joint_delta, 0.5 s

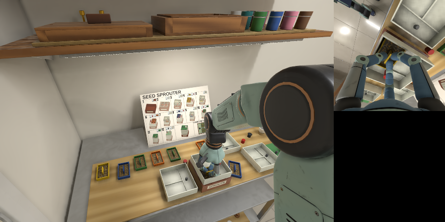R joints 12 14 113 1 46 -13, 391 -96 89, -6 -2 -100, 100 1 -6, 9, tips 0 -14 146, 10 6 145, -10 6 145. Torso joints 235. Base. Head -16 34. Camera 60 186 662, 80 -23 -56, -28 -96 0

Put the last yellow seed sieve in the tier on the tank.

R500501498500501500509t500498501i504502501m495503501
